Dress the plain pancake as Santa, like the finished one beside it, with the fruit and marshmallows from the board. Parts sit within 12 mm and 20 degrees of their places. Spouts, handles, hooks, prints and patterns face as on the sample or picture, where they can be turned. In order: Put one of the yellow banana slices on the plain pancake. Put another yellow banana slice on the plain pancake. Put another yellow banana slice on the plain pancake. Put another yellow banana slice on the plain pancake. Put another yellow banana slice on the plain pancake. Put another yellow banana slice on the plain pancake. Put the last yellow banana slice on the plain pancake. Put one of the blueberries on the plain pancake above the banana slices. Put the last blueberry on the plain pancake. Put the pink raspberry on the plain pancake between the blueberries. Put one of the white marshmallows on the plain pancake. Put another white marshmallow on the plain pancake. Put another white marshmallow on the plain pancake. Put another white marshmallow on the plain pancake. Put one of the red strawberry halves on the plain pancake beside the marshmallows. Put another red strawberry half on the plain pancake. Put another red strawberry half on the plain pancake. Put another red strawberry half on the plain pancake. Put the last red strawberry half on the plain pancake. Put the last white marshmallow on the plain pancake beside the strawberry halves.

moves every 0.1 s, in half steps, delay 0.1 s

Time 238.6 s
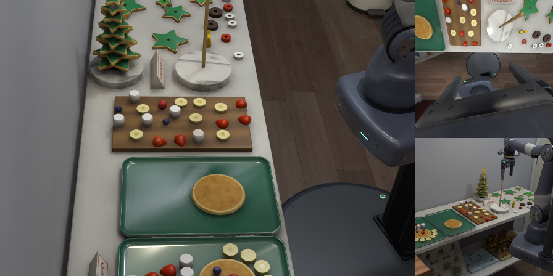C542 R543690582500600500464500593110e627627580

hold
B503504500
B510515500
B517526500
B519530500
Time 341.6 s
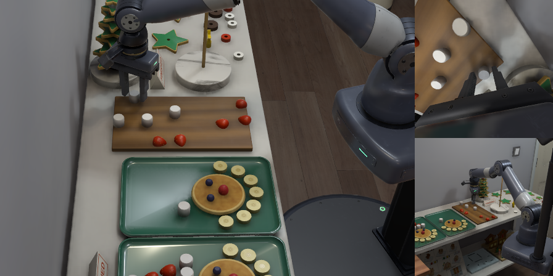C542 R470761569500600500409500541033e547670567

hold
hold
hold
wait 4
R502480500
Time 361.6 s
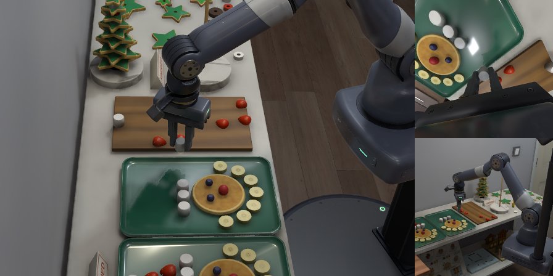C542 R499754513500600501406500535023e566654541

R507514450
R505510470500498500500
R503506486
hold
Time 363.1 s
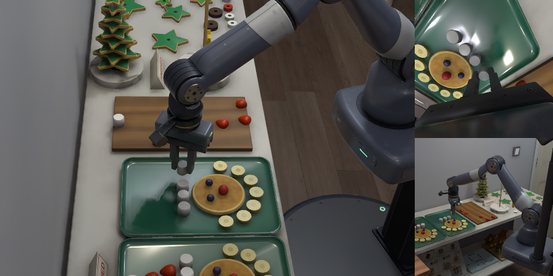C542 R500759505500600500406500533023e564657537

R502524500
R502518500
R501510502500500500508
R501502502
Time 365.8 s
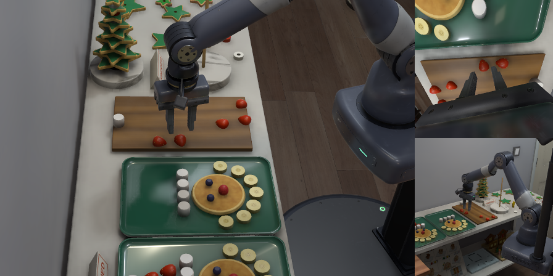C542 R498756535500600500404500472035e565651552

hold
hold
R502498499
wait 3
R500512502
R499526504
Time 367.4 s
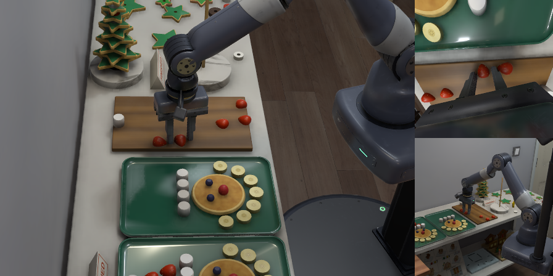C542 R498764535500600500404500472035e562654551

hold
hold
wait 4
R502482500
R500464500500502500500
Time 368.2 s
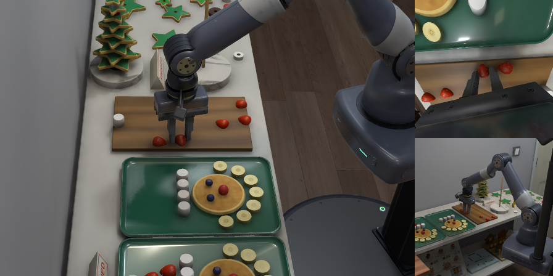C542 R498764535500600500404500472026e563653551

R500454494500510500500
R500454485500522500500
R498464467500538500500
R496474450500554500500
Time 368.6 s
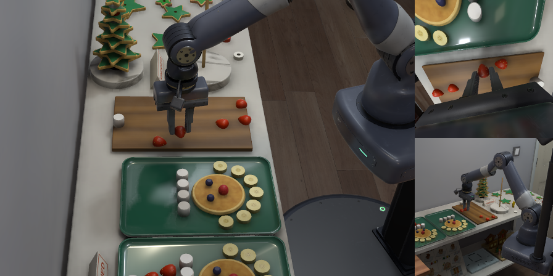C542 R497754532500600500401500484026e566651550

R496486435500564500500
R494496428500570500500
R495500424500572500500
R495500424500574500500
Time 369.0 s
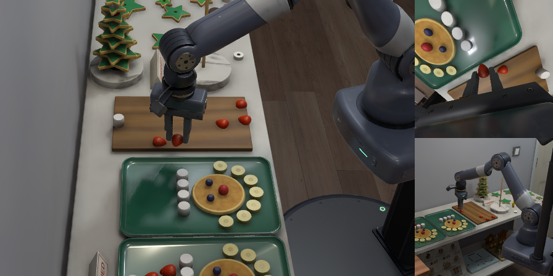C542 R496752517500600500406500533026e565654542

R494498426500574500500
R495500424500574502500
R495510424500574502500
R494520426500574500500
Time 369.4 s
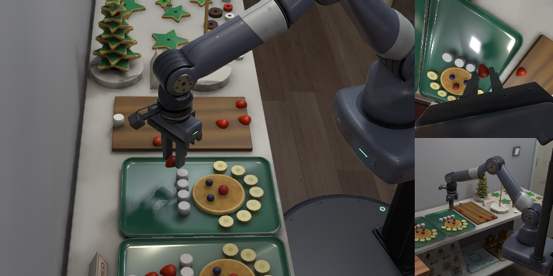C542 R495752500500600500437500578026e562660534

R495520433500568500500
R496518441500558500500
R499514456498544501500
R498512475498530501500
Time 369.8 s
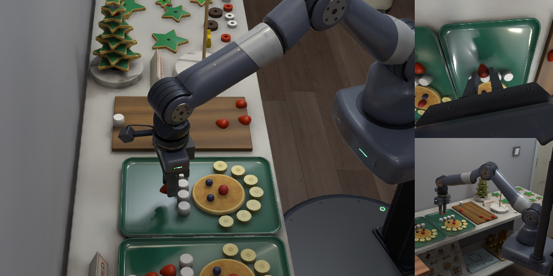C542 R493757486500600501480499598026e560668526

R499504489500516500500
R500502498500504500500
hold
hold
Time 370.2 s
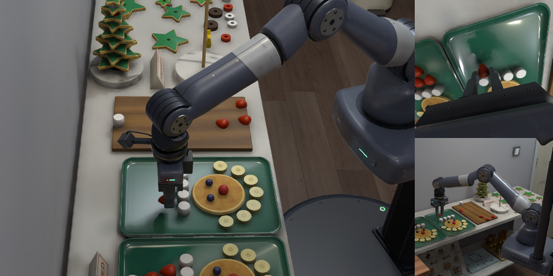C542 R493758483500600500490500600026e559670525

hold
hold
R501498504
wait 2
R501498502
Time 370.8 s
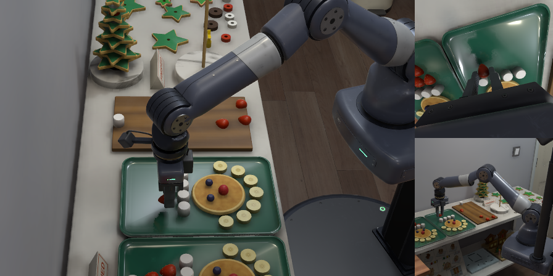C542 R493758484500600500490500599026e559669525

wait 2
R501510502500494500500
R501522502500490500500
R502526500500492500500
R502522500
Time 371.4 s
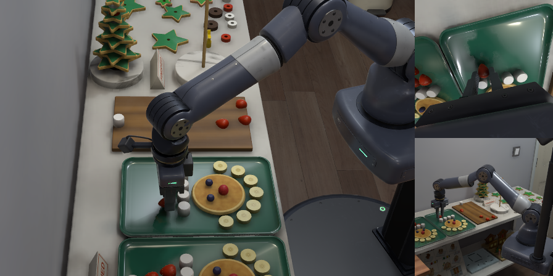C542 R493762484500600500485500599026e559671525

R501516502500498500500
R501510502500498500509
R501504502
hold
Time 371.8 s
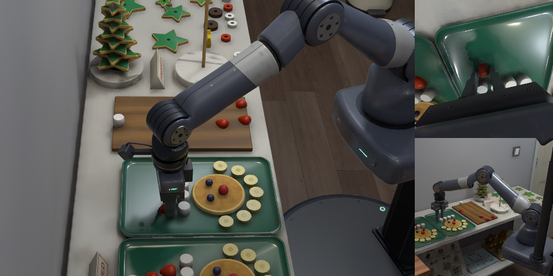C542 R493765484500600500484500599035e558672524

hold
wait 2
R501480502
R501462502
R506454510498492500500
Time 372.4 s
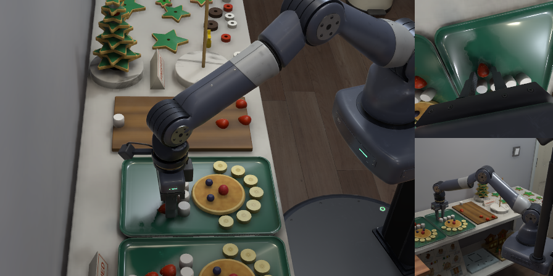C542 R493762484500600500484500599035e559671525

R511454521498480500506
R522462545500472500500
R533474566500470500500
R541486583500468500500
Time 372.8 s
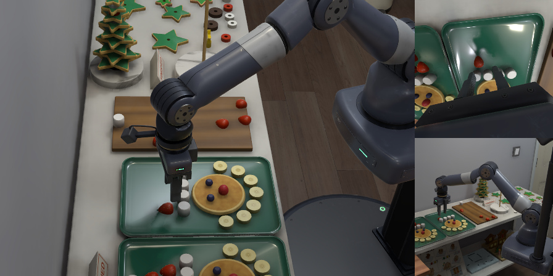C542 R496754491500600500468500595041e564660531

R546494594500466500500
R548498597500468500500
R549498599500468500500
R549496599500466500500
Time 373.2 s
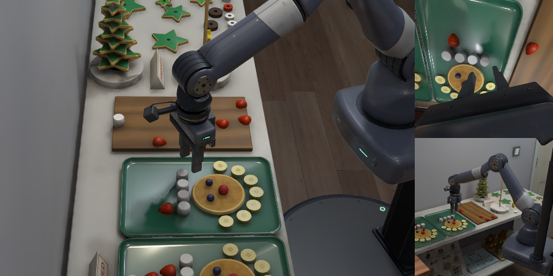C542 R506753511500600499446500584041e571648542

R548496597500466500500
R549498599502468499500
R549498597502468499500
R548498597500466500500
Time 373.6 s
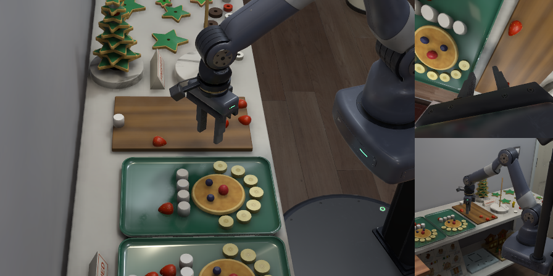C542 R517753532500600500427500568041e579640553

R548498597500466500500
R548500597500468500500
R548502595500468500500
R544506588502466500500
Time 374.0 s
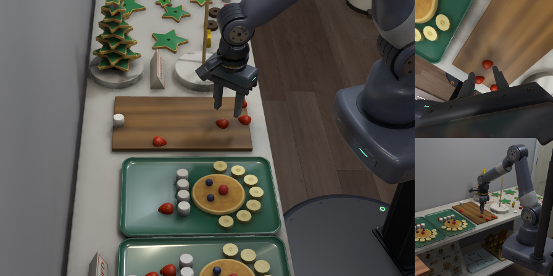C542 R527753554500600499412500547041e587635563

R538512578502468499500
R529516557500472498500
R518514535500478500500
R508508517502486500500
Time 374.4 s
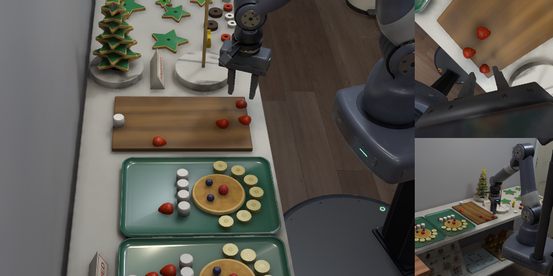C542 R534756568500600499404500526041e589635567

hold
hold
R500498500
hold
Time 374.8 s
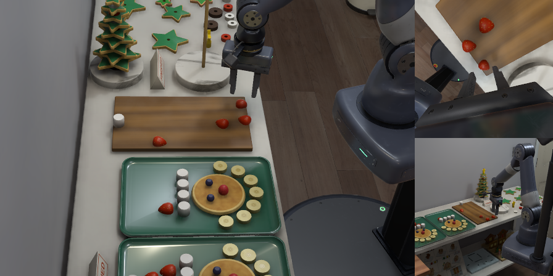C542 R535757569500600500403500522041e589635567

hold
R500500500
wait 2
R500512500
R500526500
R500530500
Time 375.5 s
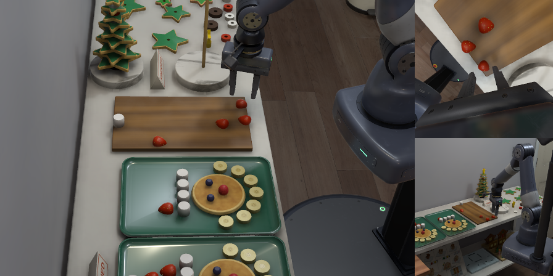C542 R535760569500600500403500522041e587636567

R500526500
R502518500
R500510500
R502506500
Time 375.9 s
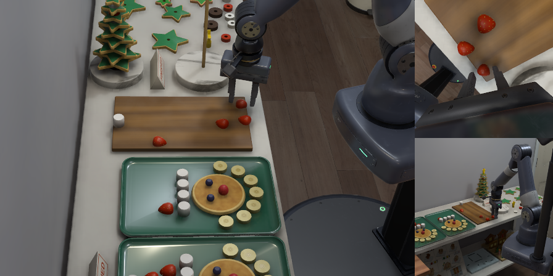C542 R534764569500600500403500522041e583637568

hold
hold
R500498500500500500485
hold
hold
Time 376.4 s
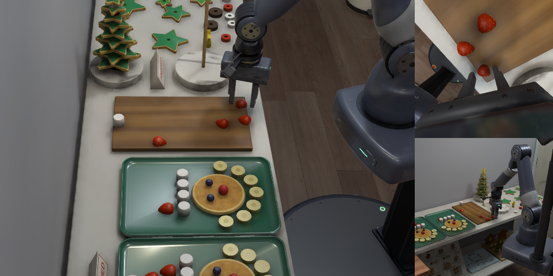C542 R535764569500600500403500522037e583637568

hold
hold
hold
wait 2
R501482502
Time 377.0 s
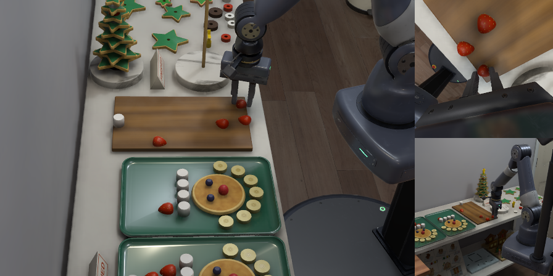C542 R534764569500600500403500522026e583637568

R500464500500498500500
R496454493500490500500
R490456483500480500500
R478464464500472500500
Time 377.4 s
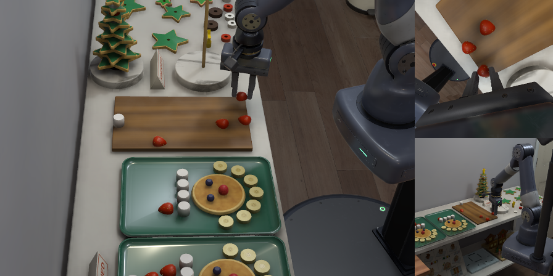C542 R533756567500600500401500515026e589635567

R469476445500466500500
R459488428498464500500
R453496418498464500500
R451502415500464500500
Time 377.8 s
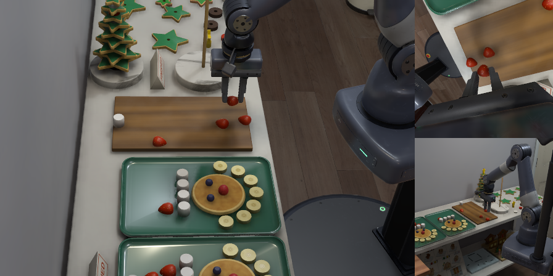C542 R525752552500600500401500488026e585636561

R451502417500466500500
R451500417498466500500
R451500415498464501500
R453500418500464502500
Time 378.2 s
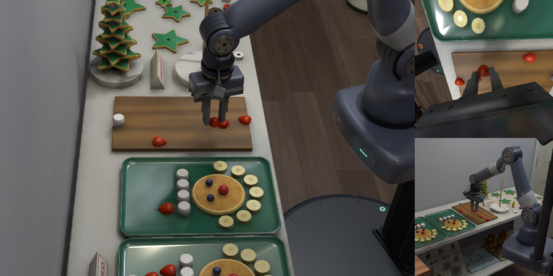C542 R514753534500600500408500462026e577642552

R451500417500464500500
R451500417498464500500
R451500415498466501500
R453508418500466502500
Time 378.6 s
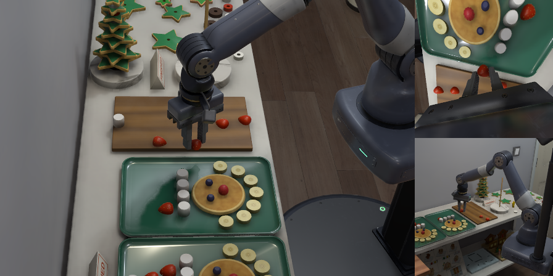C542 R503753515500600500421500438026e569650543

R453518418500464502500
R455520425498464500500
R463518435498466500500
R475516454500470502500
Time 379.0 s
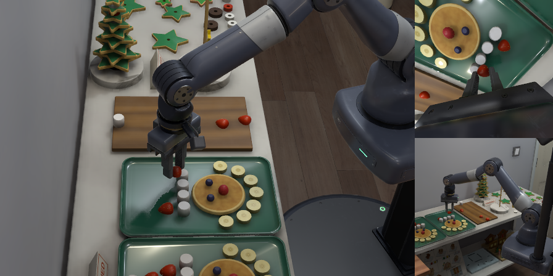C542 R493757498501600500441501419026e560663533

R485512471500476502500
R493504488498486501500
hold
R501498502
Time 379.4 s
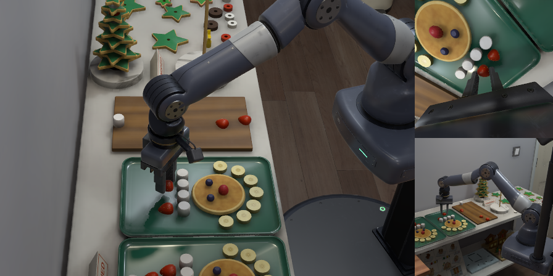C542 R491758494500600500451500413026e559666530

hold
R500500502
R500510502
R501522504
R501528502
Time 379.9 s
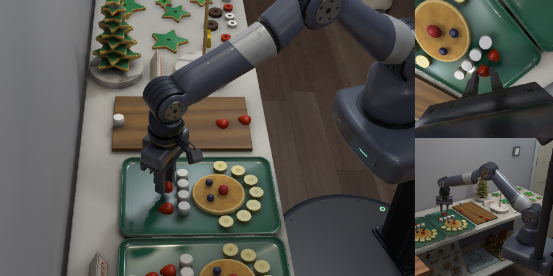C542 R491761494500600500451500413026e558668530

R501524502
R501516502
R501510502500500500505
hold
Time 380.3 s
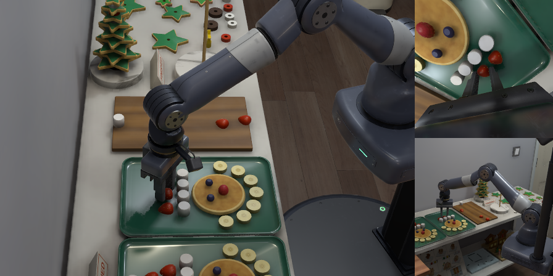C542 R491765494500600500451500413030e557669530

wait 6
R501498502
hold
hold
R501480502
R501462502
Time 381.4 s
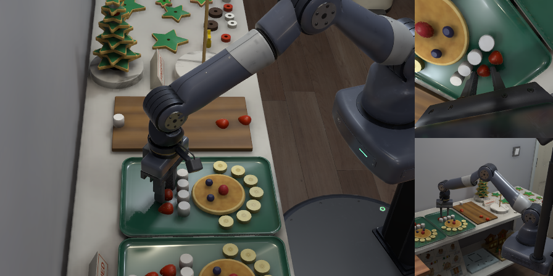C542 R491764494500600500451500413031e557669530

R500454508500502500500
R499454518500506500509
R496460538500508500500
R495468559500508500500
